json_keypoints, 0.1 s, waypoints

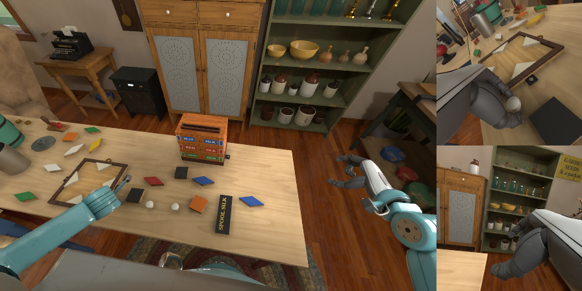R 453 -309 202, 51 43 -74, 85 -35 38, 41, tips 15 8 124, 15 85 125, 6 43 74. L 308 443 24, 21 -2 -98, -9 -100 0, 23, tips 15 -20 124, 15 -71 125, 6 -43 74. Base. Camera 122 12 651, 64 10 -76, 15 -99 0
{"right": {"points": [391.0, -360.6, 290.7, 426.5, -298.2, 189.9, 478.6, -319.7, 213.4], "thumb": [15.3, 8.3, 124.4], "index": [15.0, 85.2, 125.3], "middle": [6.1, 43.5, 74.2]}, "left": {"points": [283.0, 445.9, 141.0, 306.0, 422.0, 23.7, 309.8, 464.5, 23.6], "thumb": [14.7, -19.6, 124.3], "index": [14.8, -71.3, 125.4], "middle": [6.4, -43.1, 73.7]}, "base": [0.0, 0.0, 0.000]}

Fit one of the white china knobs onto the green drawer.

{"right": {"points": [391.1, -361.9, 290.7, 426.2, -298.7, 190.1, 478.7, -320.4, 213.5], "thumb": [15.3, 8.1, 124.3], "index": [15.1, 85.7, 125.2], "middle": [6.1, 43.7, 74.7]}, "left": {"points": [283.5, 446.3, 140.4, 306.8, 427.1, 22.9, 310.0, 461.8, 23.1], "thumb": [14.7, -24.9, 124.3], "index": [14.9, -64.9, 125.4], "middle": [6.3, -43.2, 72.8]}, "base": [0.3, -0.9, 0.001]}
